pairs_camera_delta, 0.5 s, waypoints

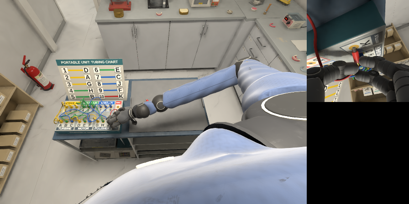R -260 100 894, -79 22 57, -33 63 -70, 0, tips 0 -10 160, 15 11 161, -15 5 160. Base. Head -25 58. Camera 905, 0 -52 -85

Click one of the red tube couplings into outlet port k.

position x=+22 y=+2 z=-7 rotation rx=+0.0 ry=+0.1 rz=-0.1 grip=+1 thumb thumb_x=+0 thumb_y=+6 thumb_z=-4 index index_x=+0 index_y=-6 index_z=-3 middle middle_x=+0 middle_y=-2 middle_z=-1 | base forward=+0 left=+0 turn_left=+0.0 | head pan=+0.1 tilt=+0.0
